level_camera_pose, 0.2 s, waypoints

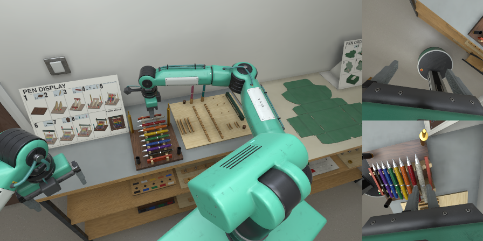R -112 754 707, 0 100 0, -26 0 97, 18. L -304 585 245, 0 100 0, 78 0 63, 110. Camera 915, 3 75 66, 100 -4 0
R472689427500600500474500597018 L424646311500600500578500563110

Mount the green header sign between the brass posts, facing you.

R482681431500600500487500599032
